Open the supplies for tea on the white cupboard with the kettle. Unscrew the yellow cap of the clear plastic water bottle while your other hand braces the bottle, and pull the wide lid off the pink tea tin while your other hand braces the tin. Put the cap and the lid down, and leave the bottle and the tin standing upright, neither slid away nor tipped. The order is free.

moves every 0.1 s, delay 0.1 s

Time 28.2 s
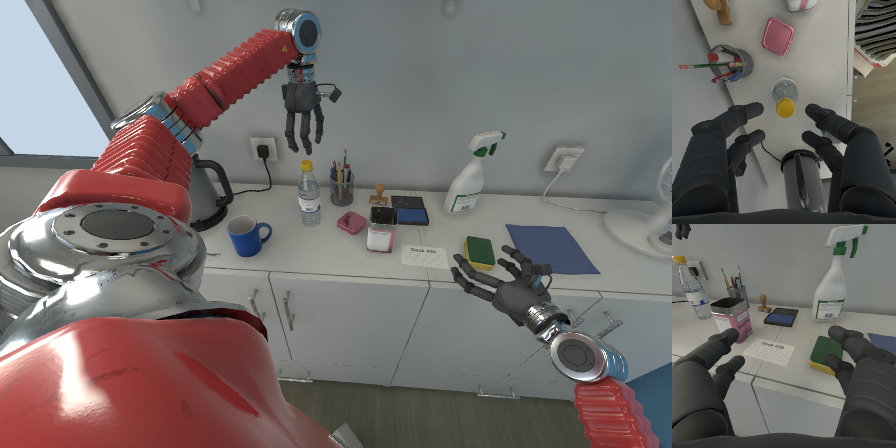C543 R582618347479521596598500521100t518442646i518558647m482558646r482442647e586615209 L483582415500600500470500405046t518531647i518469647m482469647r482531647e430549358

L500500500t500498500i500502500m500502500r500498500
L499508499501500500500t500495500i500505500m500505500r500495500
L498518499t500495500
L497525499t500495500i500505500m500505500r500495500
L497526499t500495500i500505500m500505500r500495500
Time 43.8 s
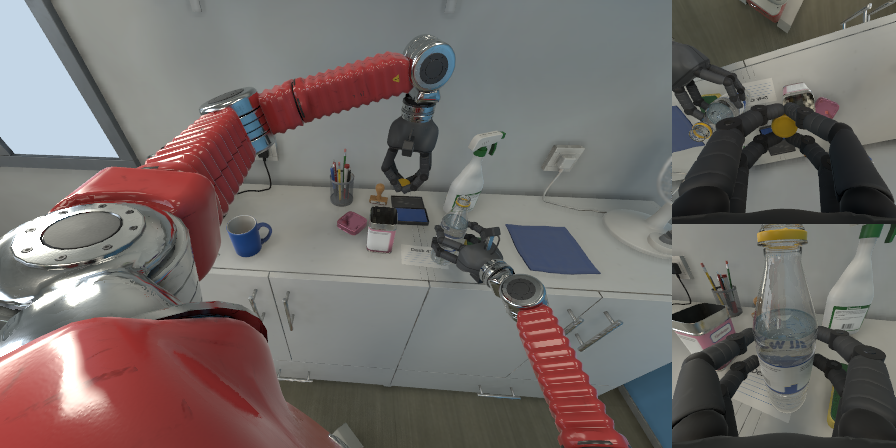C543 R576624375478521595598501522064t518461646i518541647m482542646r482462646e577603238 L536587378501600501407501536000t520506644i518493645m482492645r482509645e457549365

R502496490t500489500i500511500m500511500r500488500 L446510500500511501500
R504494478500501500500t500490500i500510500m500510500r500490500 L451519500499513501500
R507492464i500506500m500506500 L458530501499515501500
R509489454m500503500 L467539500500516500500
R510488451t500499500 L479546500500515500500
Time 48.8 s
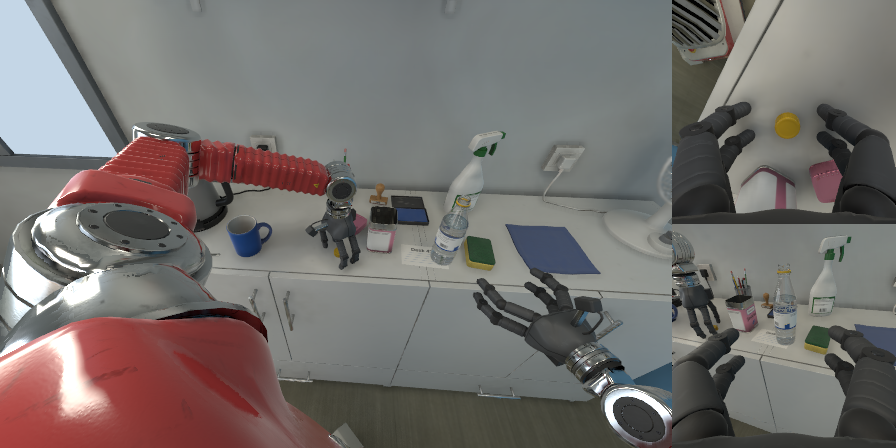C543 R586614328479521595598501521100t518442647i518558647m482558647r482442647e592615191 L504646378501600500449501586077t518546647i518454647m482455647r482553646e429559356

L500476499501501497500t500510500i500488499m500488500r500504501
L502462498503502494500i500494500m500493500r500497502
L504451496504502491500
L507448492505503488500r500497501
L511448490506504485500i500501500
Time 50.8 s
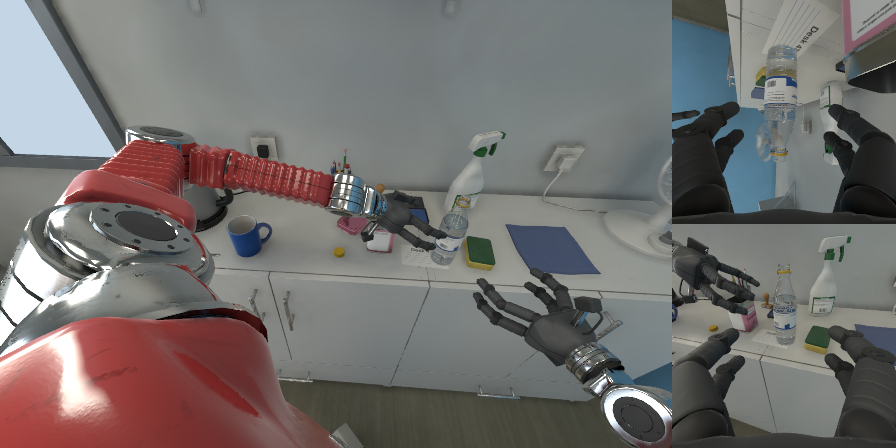C543 R586614328479521595598501521100t518442647i518558647m482558647r482442647e592615191 L556613371583551524472500596100t518558647i518442647m482442647r482558647e428562355

hold
L499499500
hold
L501500500t500499500i500502500r500499500
L508503502t500496500i500505500m500504500r500495500
L516508504e513519500
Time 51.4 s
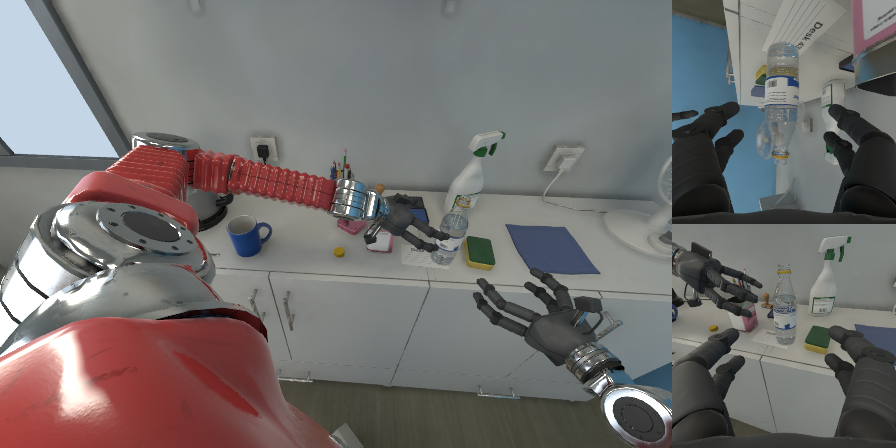C543 R586614328479521595598501521100t518442647i518558647m482558647r482442647e592615191 L557614372583550524472500596099t518558647i518442647m482442647r482558647e428563355

L524513506t500496500i500505500r500495500e522524501
L528517507i500505500m500504500r500495500e527522502
L528515506501501499500i500505500m500504500r500495500
L524512505t500498500i500505500r500495500
L516508504t500497500i500505500m500504500r500495500
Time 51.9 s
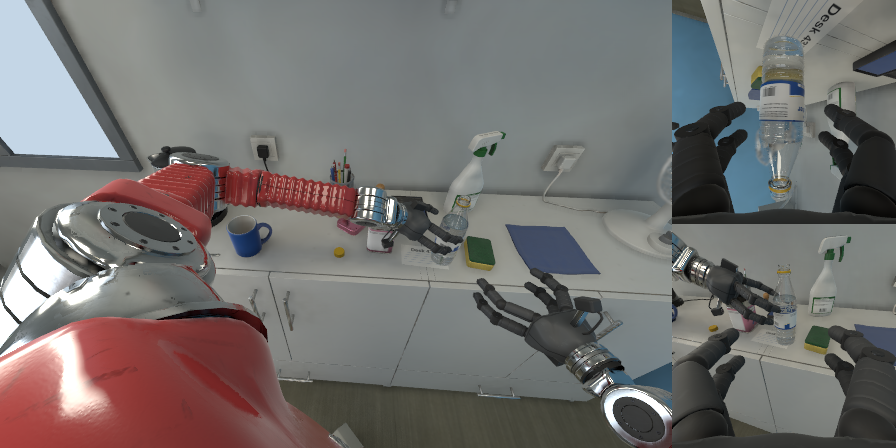C543 R586614328479521595598501521100t518442647i518558647m482558647r482442647e592615191 L570622375584550523473500596086t518553647i518450647m482448647r482550647e442575356

L510505502t500496500i500505500m500504500r500495500
L505502501i500505500m500504500r500495500
Lt500497500i500505500m500504500r500495500
Lt500497500i500505500m500504500r500495500
Lt500496500i500505500m500504500r500495500
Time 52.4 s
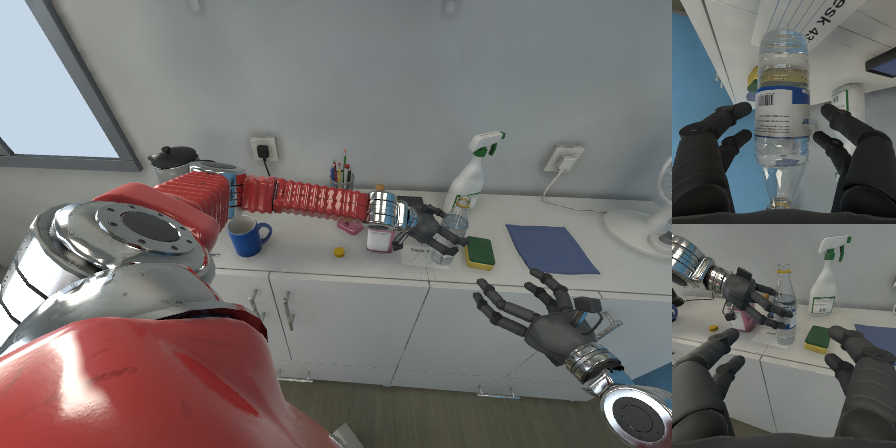C543 R586614328479521595598501521100t518442647i518558647m482558647r482442647e592615191 L575625376584550524473500596076t518548647i518457646m482453647r482544647e445577356

Lt500496500i500505500m500504500r500495500
Lt500496500i500505500m500505500r500495500
Lt500495500i500505500m500505500r500495500
Lt500495500i500501500m500505500r500495500
Lt500495500i500499500m500505500r500495500
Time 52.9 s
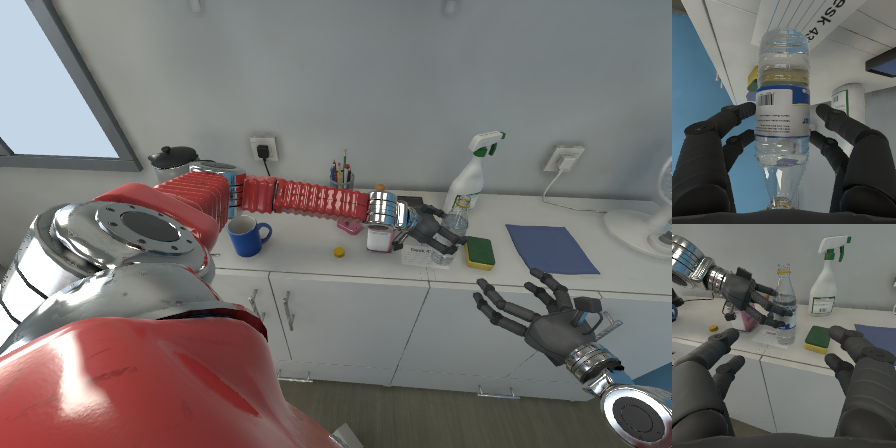C543 R586614328479521595598501521100t518442647i518558647m482558647r482442647e592615191 L575624376584550524473500596064t518542647i518462647m482459647r482537647e445577356

Lt500495500i500499500m500505500r500499500
Lt500495500m500500499
Lt500495500
Lt500495500
Lt500495500
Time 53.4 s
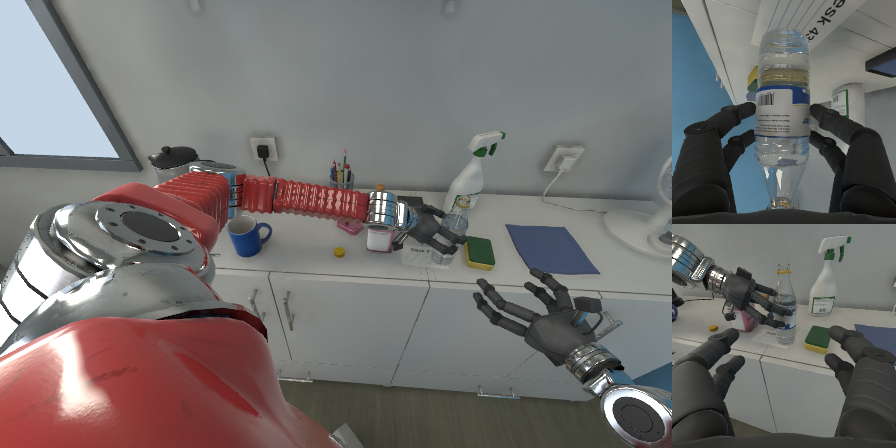C543 R586614328479521595598501521100t518442647i518558647m482558647r482442647e592615191 L575624376584550524473500596058t518535647i518461647m482460646r482536647e445577356

Lt500495499i500509499m500509500r500491499
Lt500484495i500527494m500527494r500474493
Lt500473490i500542486m500542487r500461485
Lt500470489i500544484m500544484r500458483
L499497499i500542484m500542485
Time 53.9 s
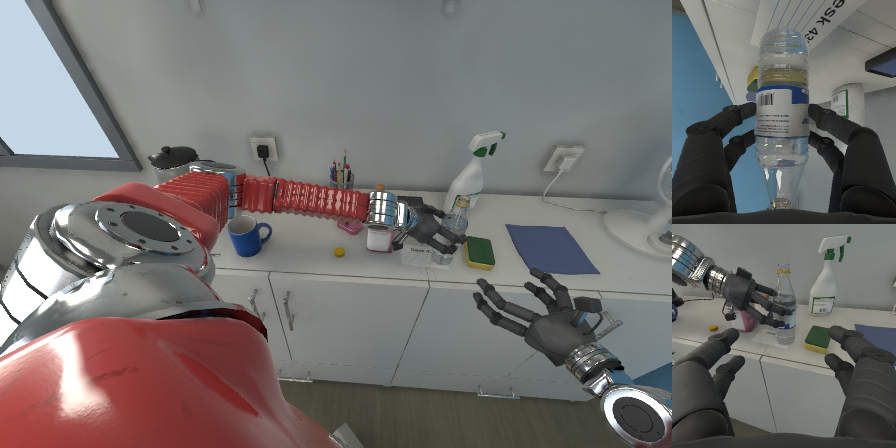C543 R586614328479521595598501521100t518442647i518558647m482558647r482442647e592615191 L575624376583550524473500596051t518531646i518465646m482464646r482532646e445577356

L499490499t500472490m500540485
L498483499
L493475494500499500500e491488503
L485472486500498500500e484487501
L474480476500496500500e475492496
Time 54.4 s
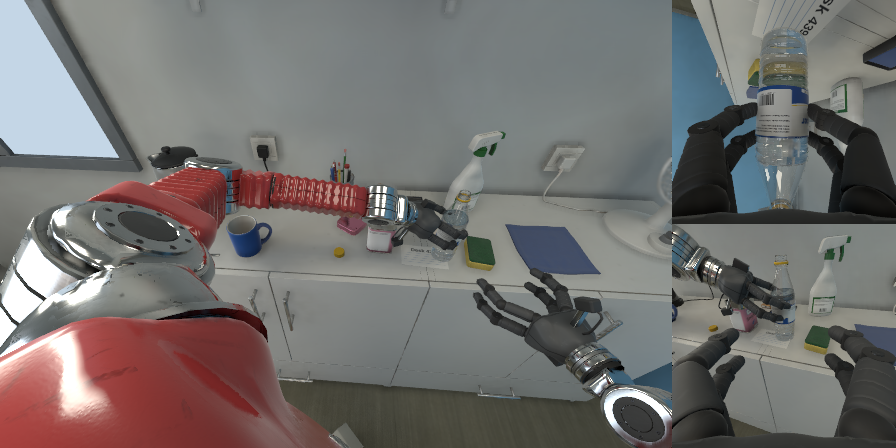C543 R586614328479521595598501521100t518442647i518558647m482558647r482442647e592615190 L572617374583550524472500596049t519530646i518466646m482465646r482531646e441572356

L468491471500495499500e471501490
L472497474500496499500e474505489
L479497481e481505490
L483498485500498500500e483513487
L484498485500498500500e484522481
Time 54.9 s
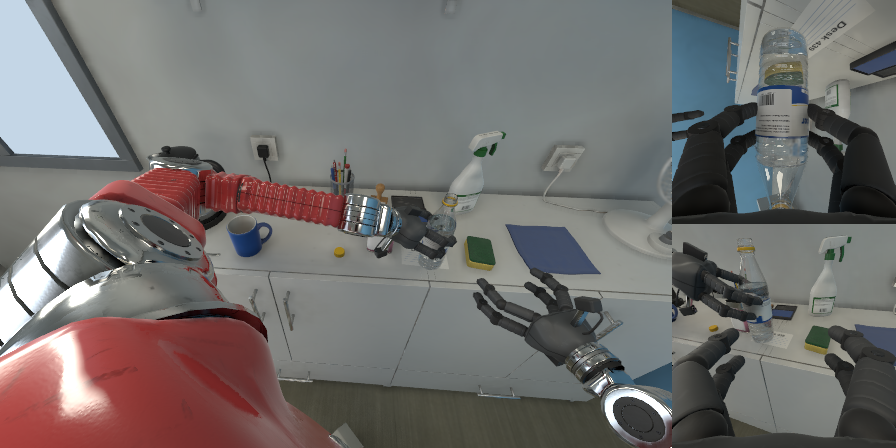C543 R586614328479521595598501521100t518442647i518558647m482558647r482442647e592615191 L560614363582550530466500594049t519530646i518466646m482465646r482531646e431573352

L482498485500497500500e482527476
L479498488500496500500e480529472
L478498490500496499500e480529469
L477498490501496499500e480529465
L473497493501494500500e480528460
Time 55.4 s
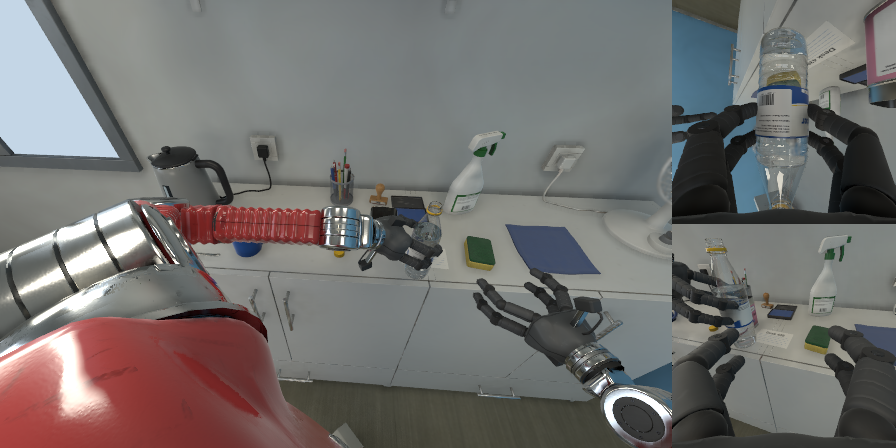C543 R586614328479521595598501521100t518442647i518558647m482558647r482442647e592615191 L549614356580550534461500592049t519530646i518466646m482465646r482531646e420586339

L466497497500492500500e476526452
L461498502500491500500e474520450
L457499509500489500500e473512453
L457498516501488499500e479509454
L459497522501488499500e487515451
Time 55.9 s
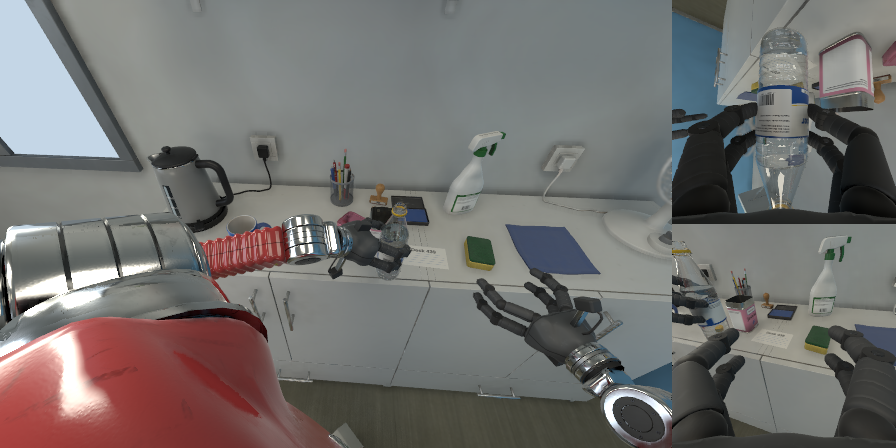C543 R586614328479521595598501521100t518442647i518558647m482558647r482442647e592615191 L530614357574551545448500585049t519530646i518466646m482465646r482531646e407597316

L460498525500488500500e497520452
L461498527500488500500e499514463
L464498529501488499500e495503478
L464498531501488499500e494497487
L465498532500489500500e495497492
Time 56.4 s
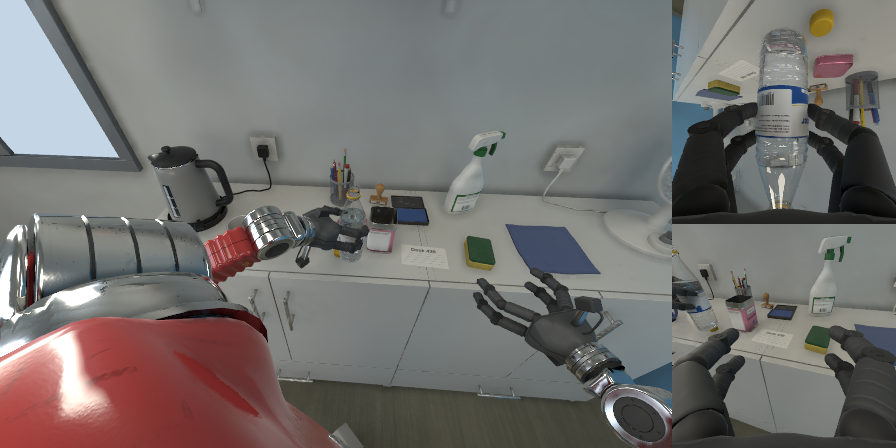C543 R586614328479521595598501521100t518442647i518558647m482558647r482442647e592615191 L508614371562550560431500572049t519530646i518466646m482465646r482531646e402602296

L467498533500489500500e498498498
L468498536500489500500e500499502
L472498538500490500500e502500508
L476497541501490500500e505501514
L480498542501491500500e507501519
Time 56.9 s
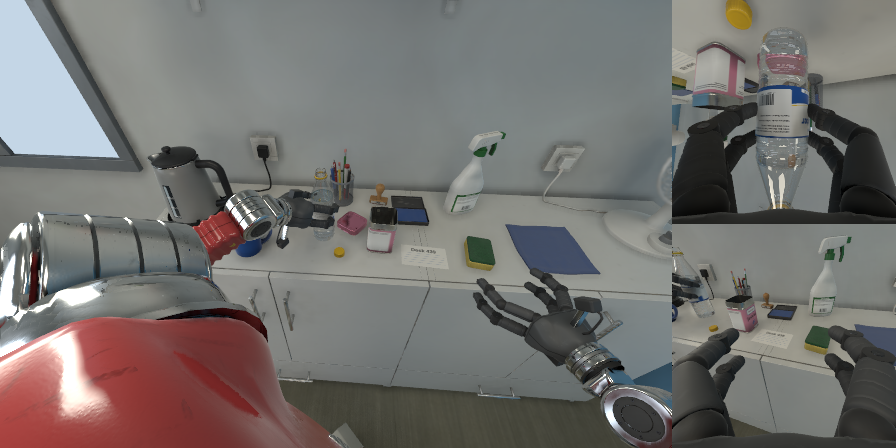C543 R586614328479521595598501521100t518442647i518558647m482558647r482442647e592615191 L490614391549550571418500557049t519530646i518466646m482465646r482531646e401600296

L484499541500492500500e509501521
L487504537500493500500e510502519
L491509528500495500500e509503512
L494515516e508506504
L497517506501499500500e506507497
